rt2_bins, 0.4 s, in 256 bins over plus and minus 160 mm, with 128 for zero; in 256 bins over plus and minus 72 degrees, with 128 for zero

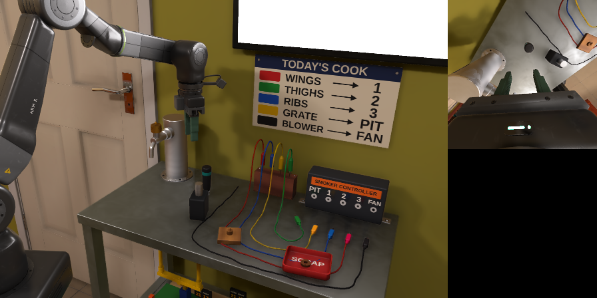R 472 -389 192, -1 0 -100, -93 -38 0, 46. Camera -612 -515 596, 92 3 -38, 4 -100 1

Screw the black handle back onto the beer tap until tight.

0 123 101 97 128 127 198 149
